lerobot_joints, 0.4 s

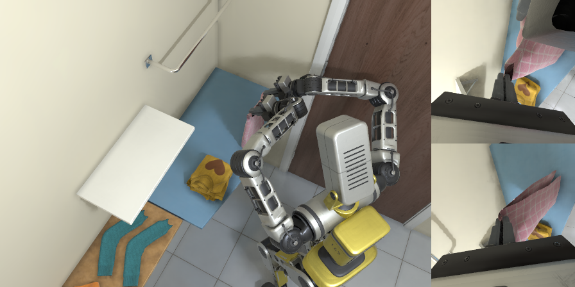R joints 116 38 -92 98 87 -58 -50, 553 -62 316, 64 42 -64, -59 -27 -76, 4. L joints 131 8 -103 90 82 -96 10, 507 41 326, 68 35 -64, -59 -26 -77, 2. Torso joints 326. Base. Camera -145 624 1554, 43 -27 -86, -53 -85 0
{"right_j1.pos": 116.3, "right_j2.pos": 37.9, "right_j3.pos": -92.0, "right_j4.pos": 98.3, "right_j5.pos": 86.6, "right_j6.pos": -57.6, "right_j7.pos": -49.8, "right_grip.pos": 3, "left_j1.pos": 131.1, "left_j2.pos": 7.7, "left_j3.pos": -103.4, "left_j4.pos": 89.7, "left_j5.pos": 82.0, "left_j6.pos": -96.4, "left_j7.pos": 9.7, "left_grip.pos": 2, "t1.pos": 326.2, "forward.pos": 0.0, "left.pos": 0.0, "turn_left.pos": 0.0}

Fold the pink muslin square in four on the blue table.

{"right_j1.pos": 113.6, "right_j2.pos": 33.3, "right_j3.pos": -92.2, "right_j4.pos": 91.2, "right_j5.pos": 85.8, "right_j6.pos": -55.7, "right_j7.pos": -52.5, "right_grip.pos": 5, "left_j1.pos": 128.7, "left_j2.pos": 8.9, "left_j3.pos": -105.5, "left_j4.pos": 86.7, "left_j5.pos": 79.0, "left_j6.pos": -93.1, "left_j7.pos": 6.9, "left_grip.pos": 0, "t1.pos": 326.3, "forward.pos": -0.1, "left.pos": 0.1, "turn_left.pos": 0.0}
